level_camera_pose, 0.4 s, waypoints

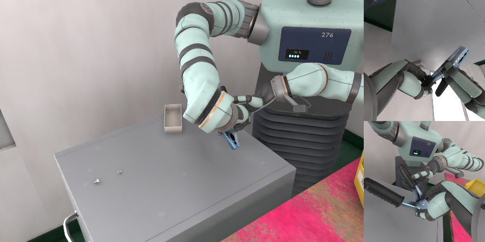R 80 447 613, -18 86 47, 91 -3 41, 27, tips 9 21 104, 15 61 105, 3 60 105. L 90 422 672, -96 -16 -22, 25 -83 -50, 17, tips 9 -25 104, 17 -54 105, 4 -55 106. Camera 570, -3 57 82, 100 5 0
R520612403482586547591497541027t500500500i500500500m500500500 L522606418404484478525417450017t500500500i500500500m500500500

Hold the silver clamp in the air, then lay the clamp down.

R520612404482586547591497541012t508540481i503474490m501487496 L522605420404484478526417450002t507462480i500524489m500514494
